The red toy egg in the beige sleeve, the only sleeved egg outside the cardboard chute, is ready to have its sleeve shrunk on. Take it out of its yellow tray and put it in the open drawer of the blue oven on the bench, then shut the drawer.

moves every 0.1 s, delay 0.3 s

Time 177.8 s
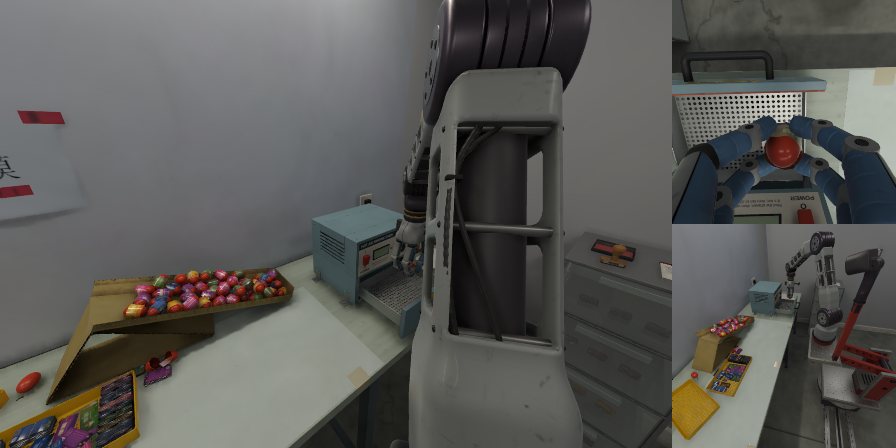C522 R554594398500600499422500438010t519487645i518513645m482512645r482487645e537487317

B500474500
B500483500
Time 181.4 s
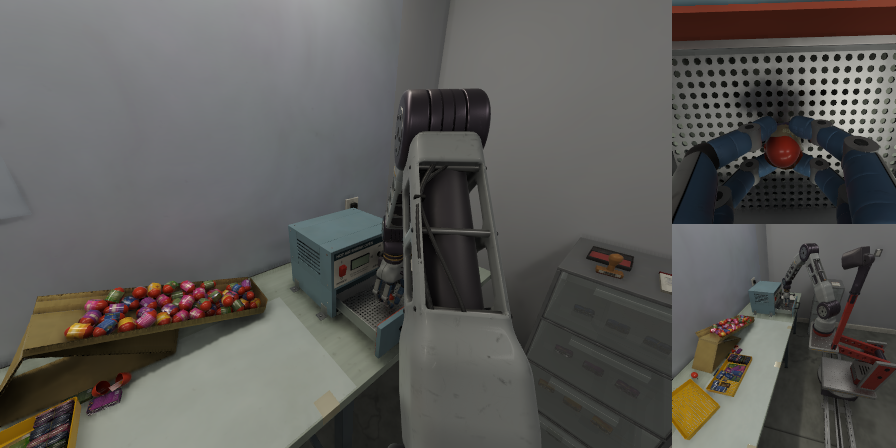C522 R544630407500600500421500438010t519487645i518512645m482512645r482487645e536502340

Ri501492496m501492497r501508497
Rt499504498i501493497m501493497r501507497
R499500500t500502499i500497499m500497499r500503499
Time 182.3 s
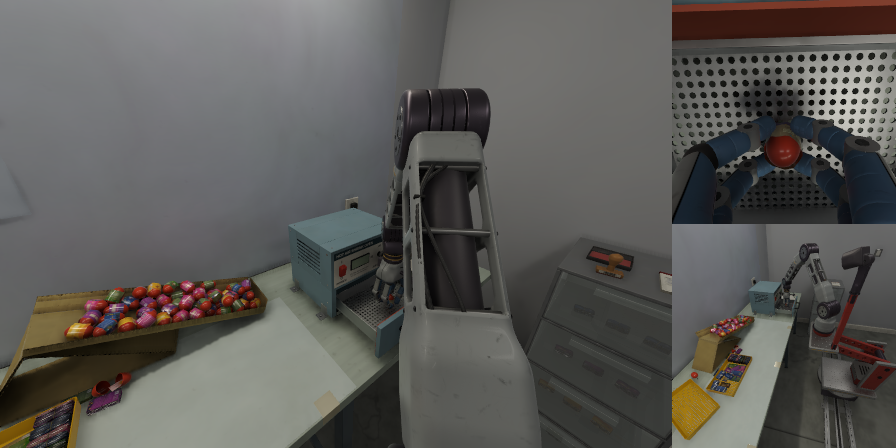C522 R544630407500600500421500438013t519485645i518514645m482514645r482486645e536502340

Rt500489501i500512501m500511501r500488501
Rt500492501i500509501r500491501
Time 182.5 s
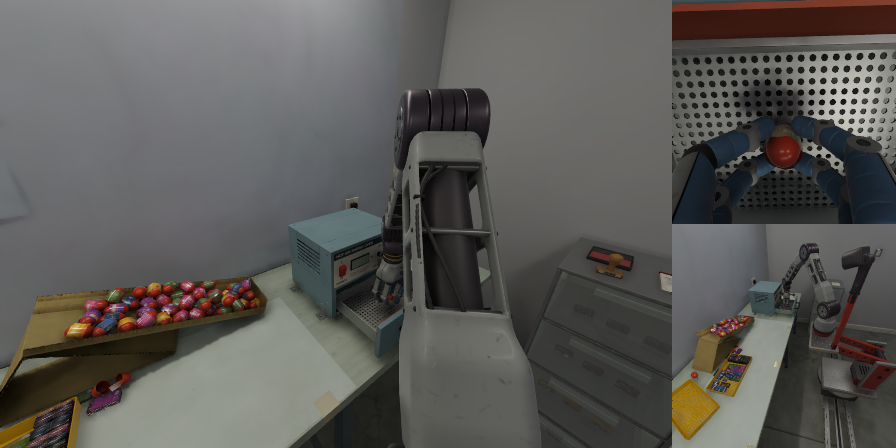C522 R544630407500600500421500438014t519485645i518515645m482514645r482485646e536502340

Rm500506501
hold
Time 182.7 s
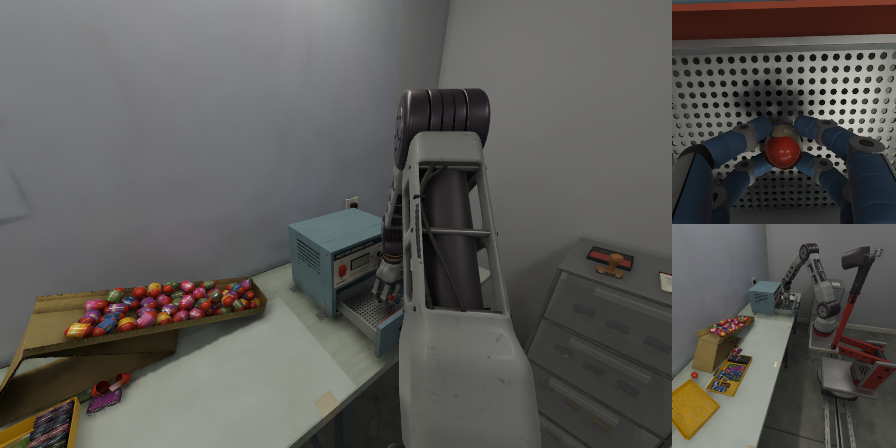C522 R544630407500600500421500438022t519480645i518519645m482518645r482481646e536502340

Rm500501501
hold
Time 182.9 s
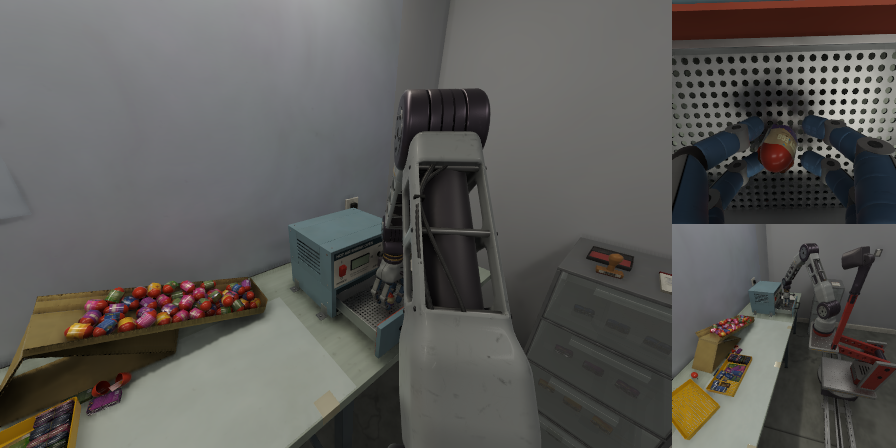C522 R544630407500600500421500438035t519475646i518525646m482525646r482475646e536502340

hold
R500492500t500496500i500504500m500503500r500496500
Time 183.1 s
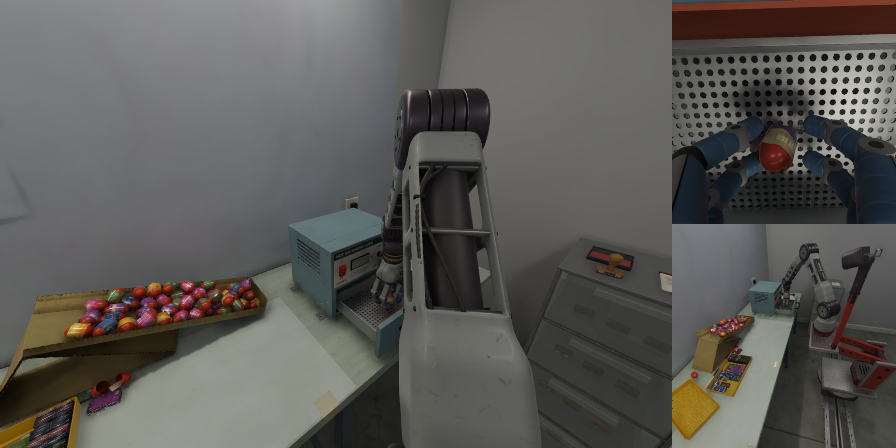C522 R544630407500600500421500438035t519474646i518525646m482526646r482474646e536502340

R500483500t500493501i500508501m500507500r500493500
R500471500t500492500i500509500m500509500r500491500
R501463499t500494500r500494500
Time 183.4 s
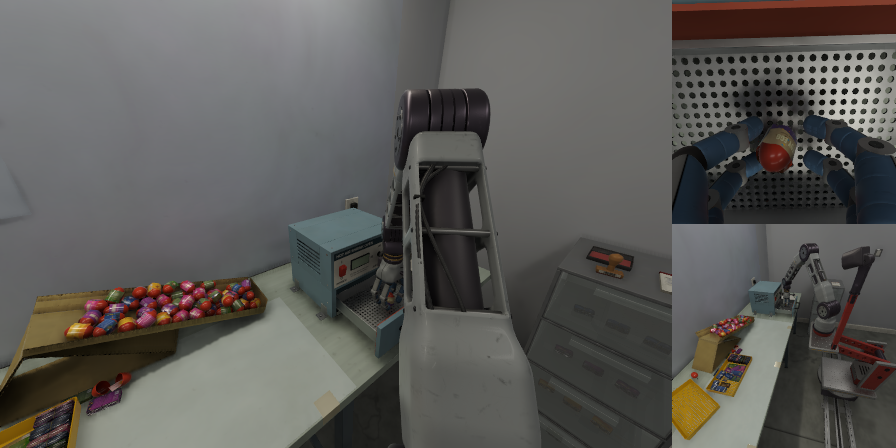C522 R544630407500600500421500438035t519474646i518525646m482526647r482474646e536502340

R506454493i500503500
R512453485
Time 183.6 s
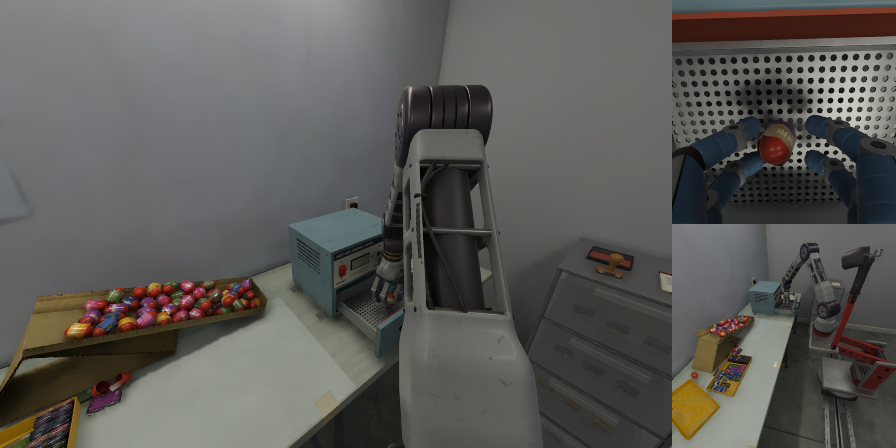C522 R544627407500600500421500438042t519471646i518529646m482528647r482471647e536501338

R522463473
R529478464
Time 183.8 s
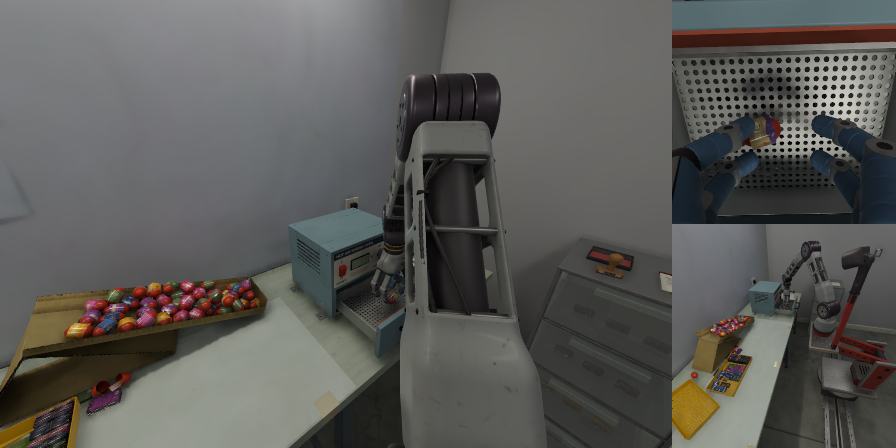C522 R544620407500600500422500438052t519466646i518534646m482534647r482466646e536498335

R534490457499499500500
R535497455
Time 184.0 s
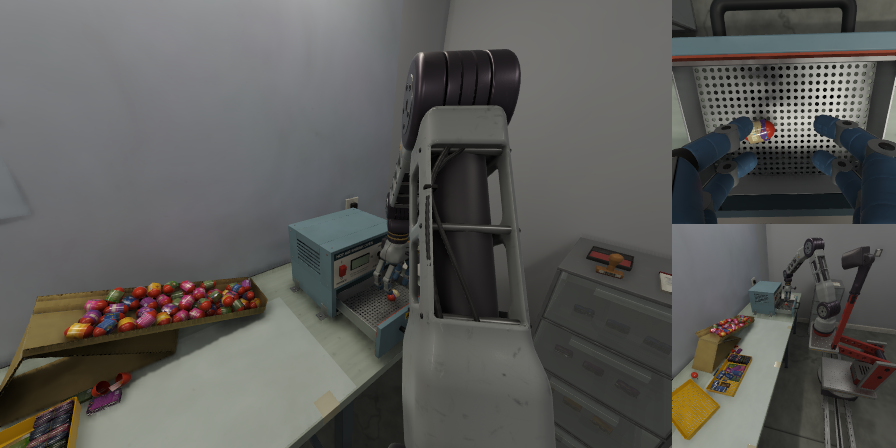C522 R546610405500600501422501438054t519465646i518535646m482535647r482466646e536493328

R536502454
R535507455
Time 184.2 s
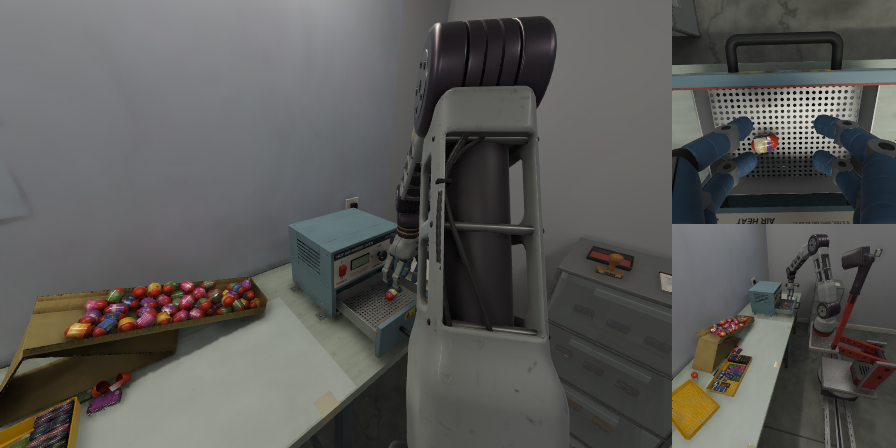C522 R552605398500600501422500438054t519465646i518535647m482535647r482465646e538489321

R531518461
R525530469500500500500
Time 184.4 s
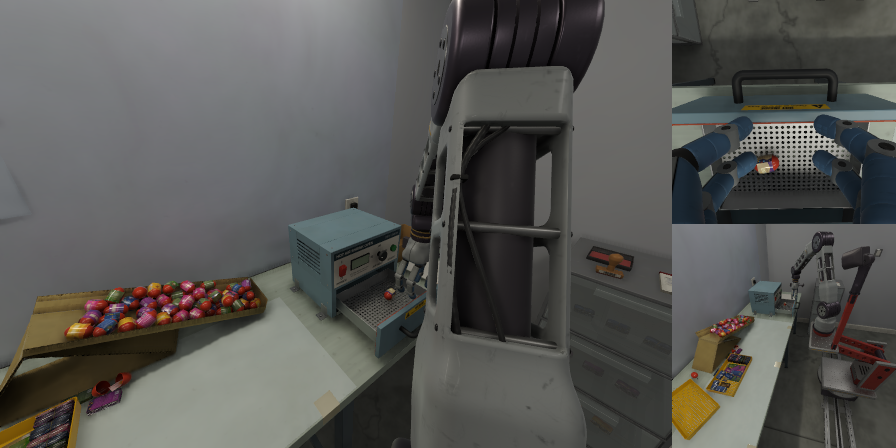C522 R559604389500600500422500437054t519465646i518535647m482535647r482465646e540486315

R515539481
R506541490
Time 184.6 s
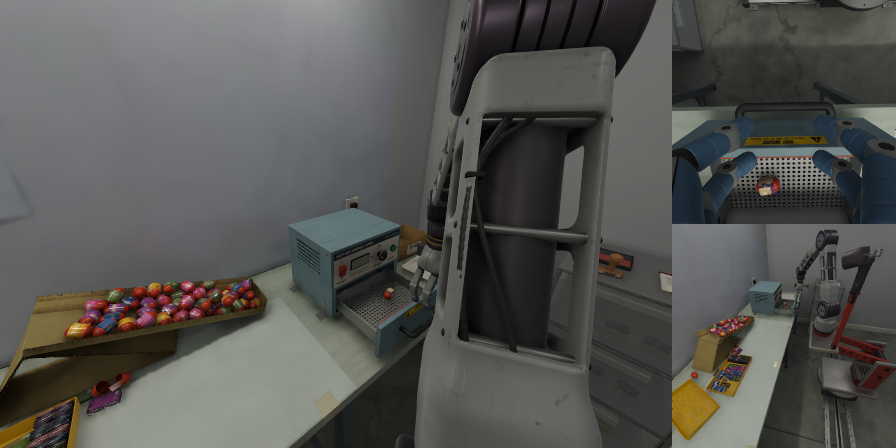C522 R566606380500600500422500437054t519465646i518535647m482535647r482465646e542484310

R501537498
R499530501
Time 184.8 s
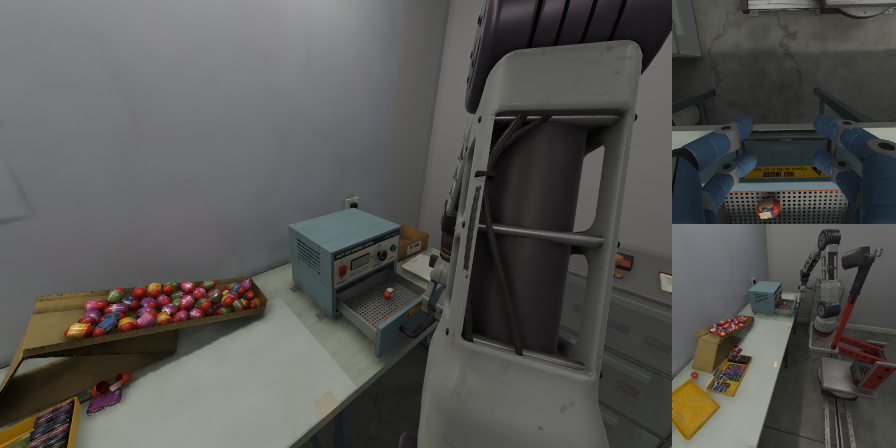C522 R572611373500600500422500437054t519465646i518535647m482535647r482465646e545484309

R499522502
R499516501
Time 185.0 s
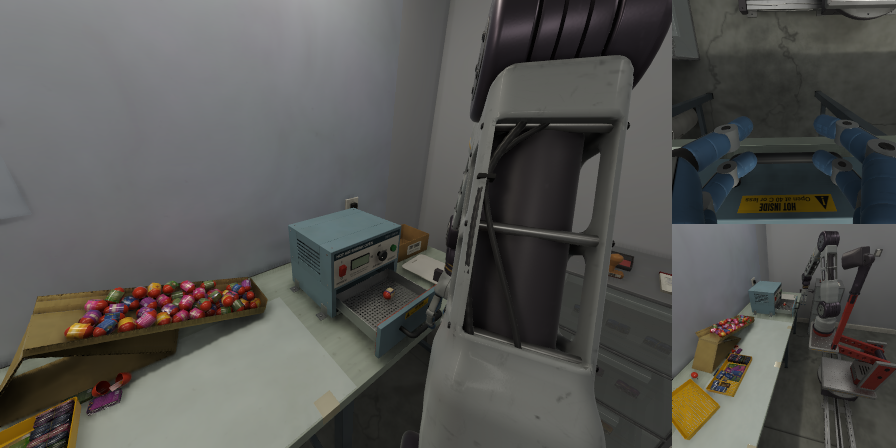C522 R573620371500600500422500437054t519465646i518535647m482535647r482465646e548486313

R500508500
R499503500
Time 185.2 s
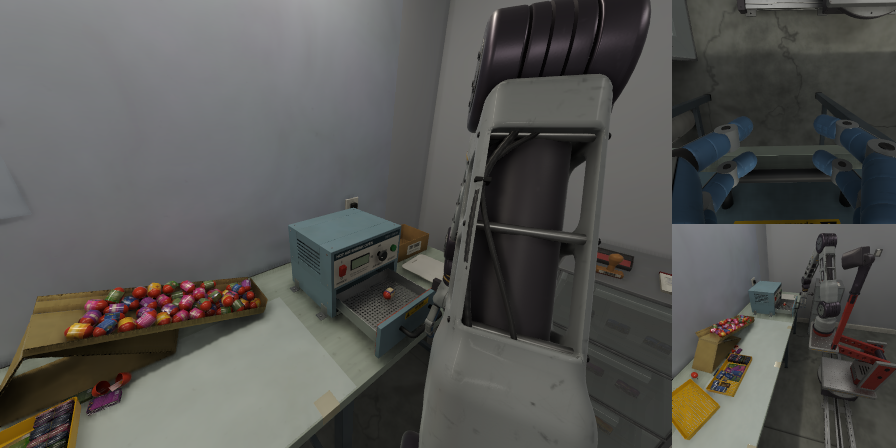C522 R573627371500600500422500437054t519465646i518535647m482535647r482465646e550490319

hold
hold
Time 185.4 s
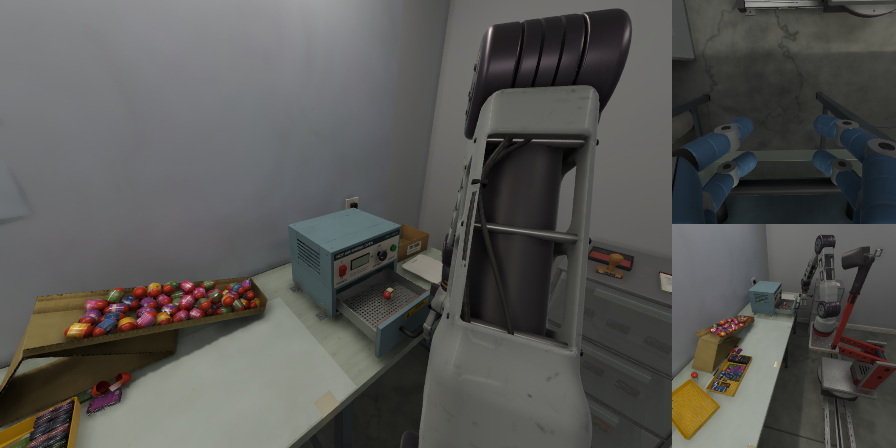C522 R573629371500600500422500437054t519465646i518535647m482535647r482465646e551491320

hold
R499500502
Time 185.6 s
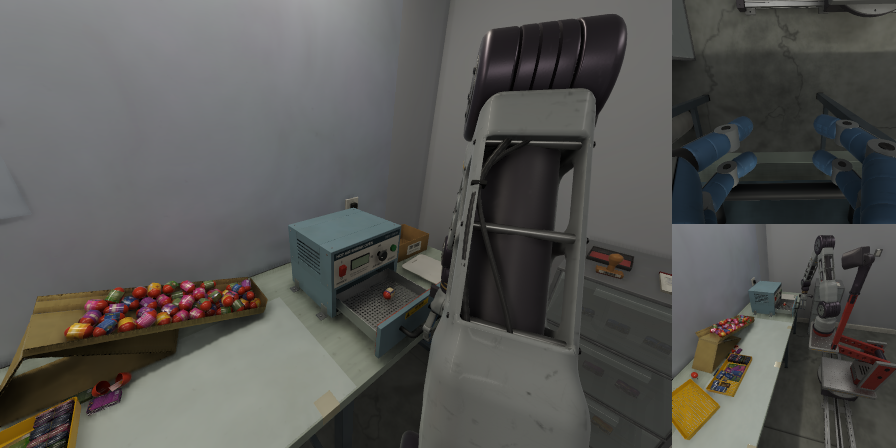C522 R573630371500600500422500437054t519465646i518535647m482535647r482465646e551491321

R498500504
R496500505
R496500505
R495500506
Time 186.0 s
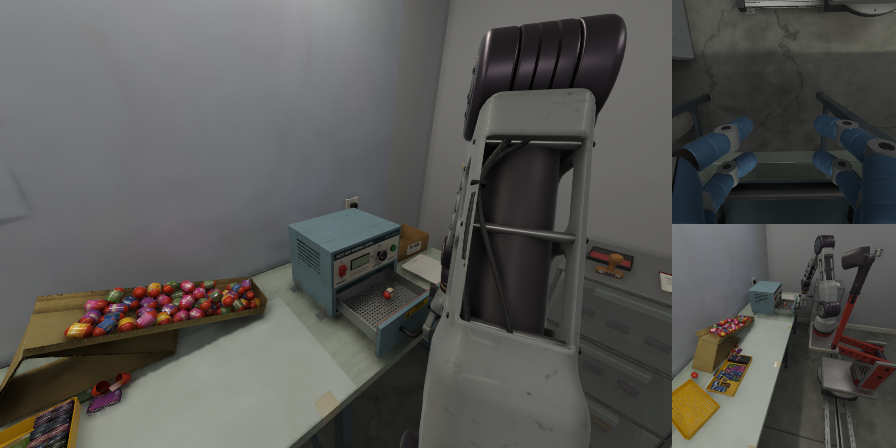C522 R573630371500600500422500437054t519465646i518535647m482535647r482465646e551491321

R494500508
R491500512501500501500
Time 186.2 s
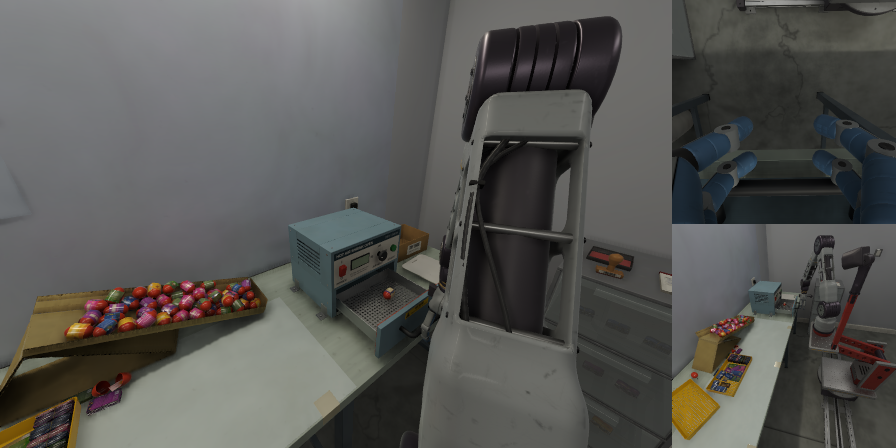C522 R572630372500600500422500437054t519465646i518535647m482535647r482465646e550491321

R488500516
R484500520501500501500
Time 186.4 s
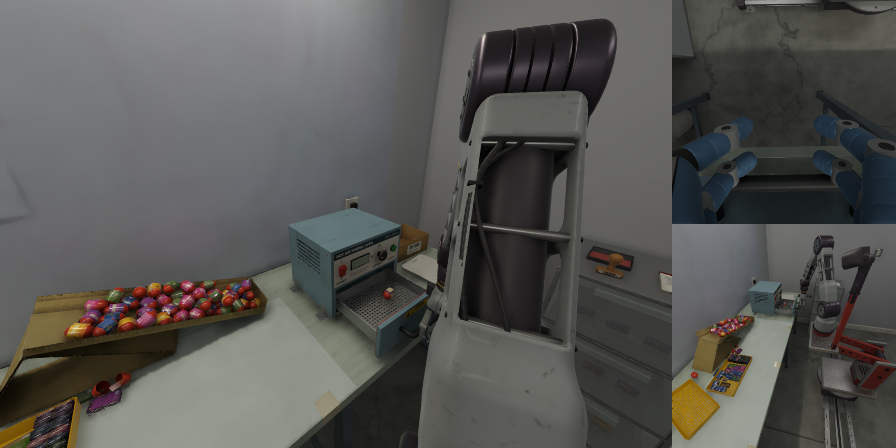C522 R571630373500600500422500437054t519465646i518535647m482535647r482465646e550491322

R481500524501500501500
R479500527502500501500
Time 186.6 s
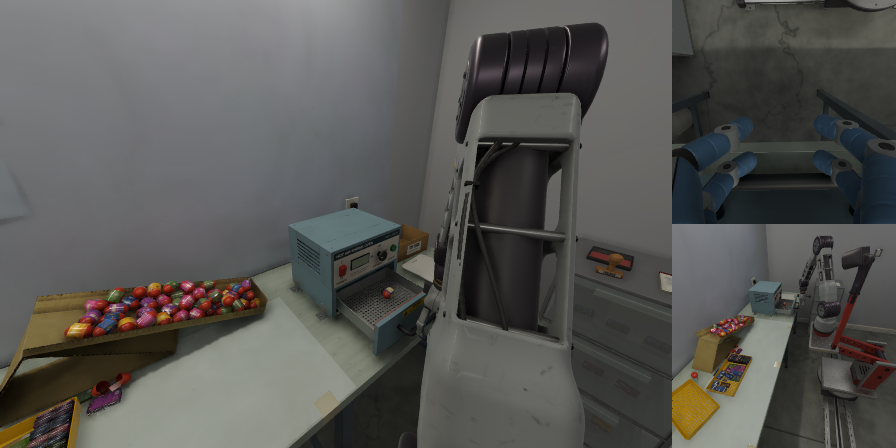C522 R570630376500600501422500437054t519465646i518535647m482535647r482465646e549492323

R477500529502500502500
R476500530
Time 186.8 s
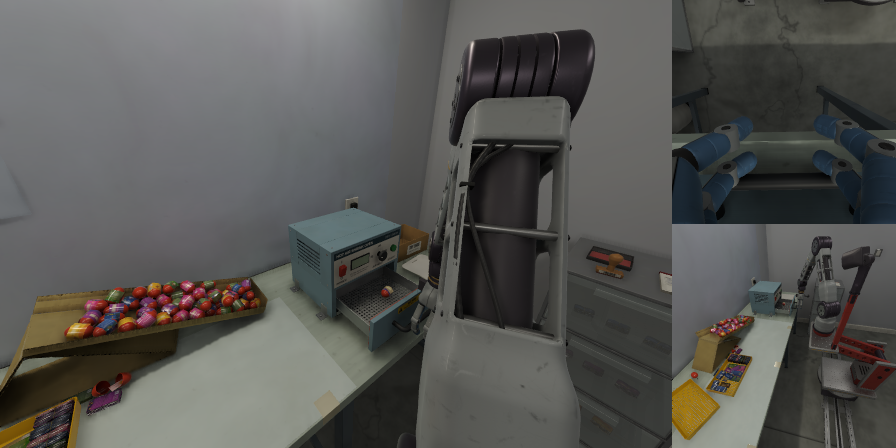C522 R567630379499600501422500437054t519465646i518535647m482535647r482465646e548493325

R476501530502500502500
R477500529
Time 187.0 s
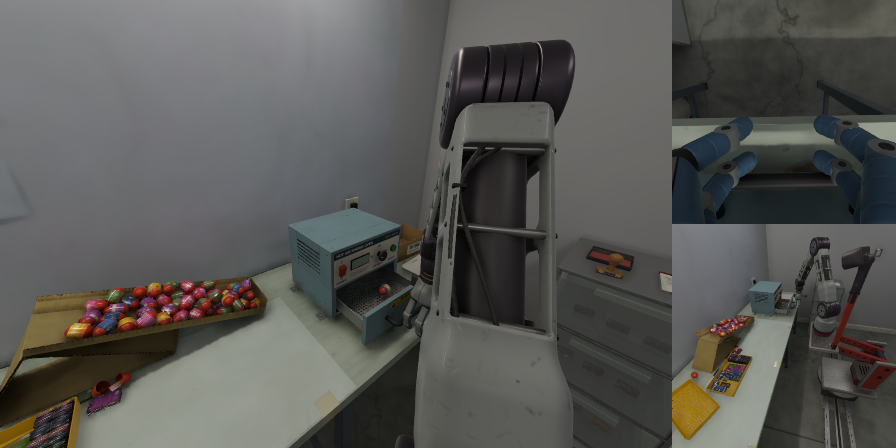C522 R562630385498600502422500437054t519465646i518535647m482535647r482465646e546494327

R479500526502500501500
R482500523501500501500
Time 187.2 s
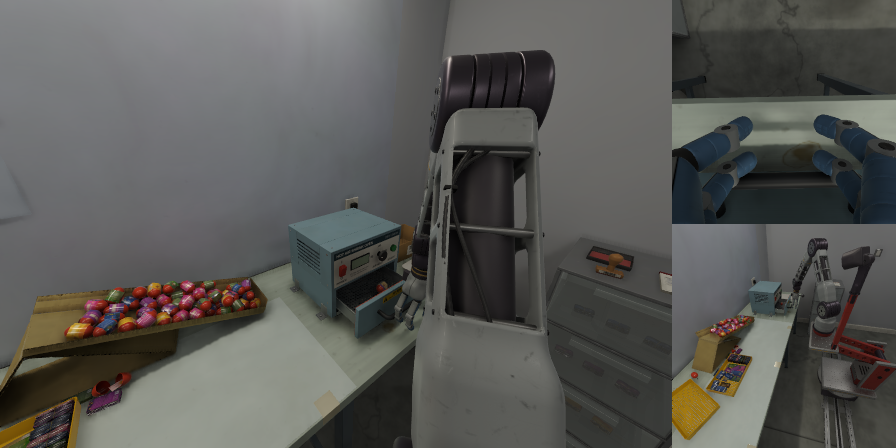C522 R557630391497600503422500437054t519465646i518535647m482535647r482465646e544495330

R485500519501500501500
R489501515501500501500
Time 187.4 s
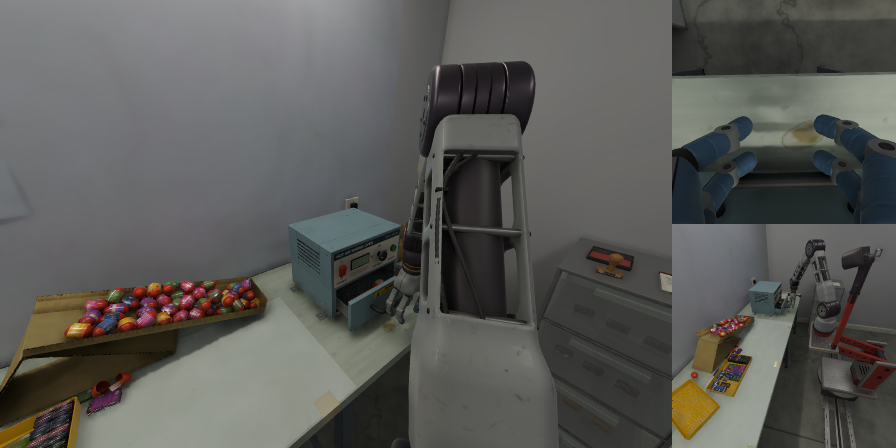C522 R553630397496600504422500437054t519465646i518535647m482535647r482465646e542497333

R491500511
R494500508501500501500
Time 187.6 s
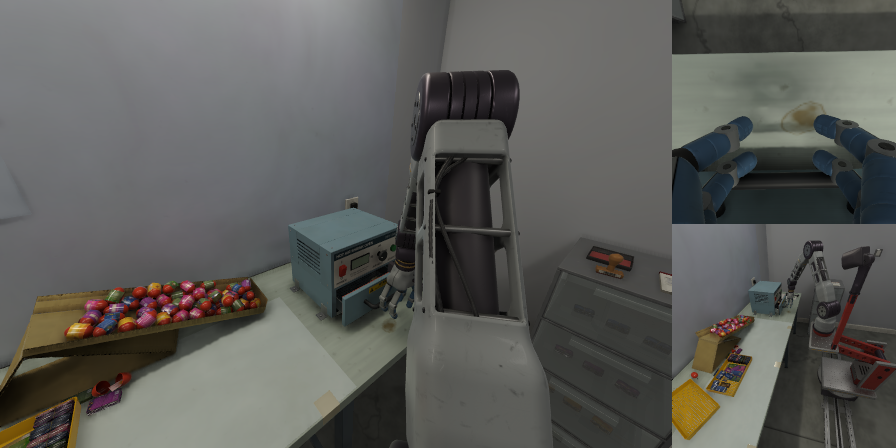C522 R549630401496600505422500437054t519465646i518535647m482535647r482465646e540498335

R495500507
R497500505
